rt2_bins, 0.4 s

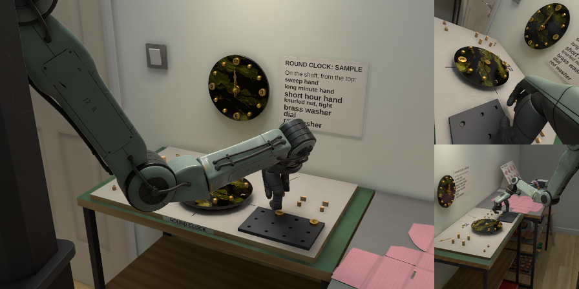R 505 -348 910, 0 1 -100, 95 32 1, 15, tips 22 32 129, 23 80 130, 8 52 89, -13 48 80. Base. Camera -572 -467 1517, 90 22 -38, 23 -97 -2

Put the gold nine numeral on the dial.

0 128 114 128 128 128 128 221 128 128 128 128 128 128 128 128 128 128 128 128 128 128 128
